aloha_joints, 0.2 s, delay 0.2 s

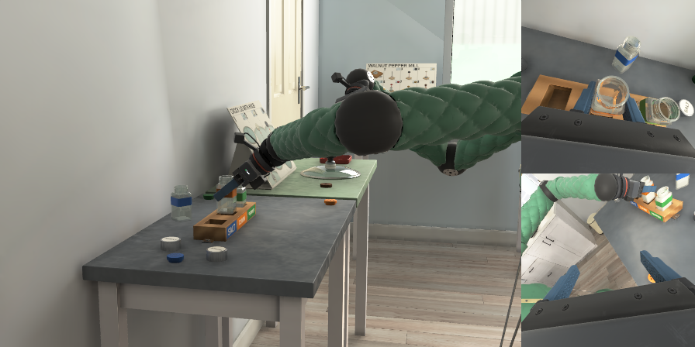R joints 49 39 -36 120 -76 73 -4, 650 -46 1006, -9 87 -49, 91 -13 -39, 110. L joints 88 57 -100 111 -147 64 82, 875 320 845, 76 13 -64, 17 -99 0, 43. Torso joints 548. Camera 112 1831 1188, 39 -90 -17, -92 -40 -1
[1.527, 0.988, -1.739, 1.942, -2.570, 1.120, 1.437, 0.39, 0.857, 0.685, -0.624, 2.087, -1.323, 1.266, -0.078, 1.00, 0.548]

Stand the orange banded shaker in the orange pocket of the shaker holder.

[1.512, 0.984, -1.739, 1.936, -2.585, 1.113, 1.445, 0.30, 0.856, 0.685, -0.624, 2.087, -1.323, 1.266, -0.078, 1.00, 0.548]
